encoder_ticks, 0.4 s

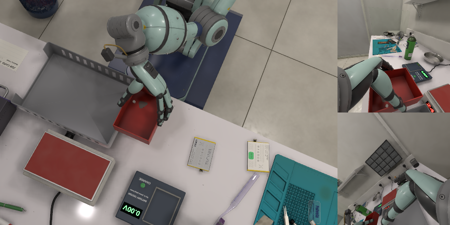R joints 29 24 20 119 63 -82 64, 556 -271 290, 32 92 -25, 94 -34 -5, 96, tips 15 -12 123, 21 106 124, 4 106 125, -13 107 122. L joints 48 -9 -29 87 -36 -117 109, 647 104 146, 57 -3 -82, -1 -100 3, 96, tips 15 10 124, 21 -101 125, 4 -101 125, -12 -102 122. Torso joints 287. Camera 895 228 1010, -30 -7 -95, -40 91 6
2373,2316,2277,3401,2770,1114,2780,96,15,-12,123,21,106,124,4,106,125,-13,107,122,2591,1950,1716,3042,1644,714,3288,96,15,10,124,21,-101,125,4,-101,125,-12,-102,122,287

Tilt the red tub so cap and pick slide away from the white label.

2373,2316,2277,3401,2770,1114,2780,96,15,-12,123,21,106,124,4,106,125,-13,107,122,2628,2016,1603,3089,1851,742,3271,82,15,-16,127,20,-89,128,4,-88,125,-13,-98,122,288
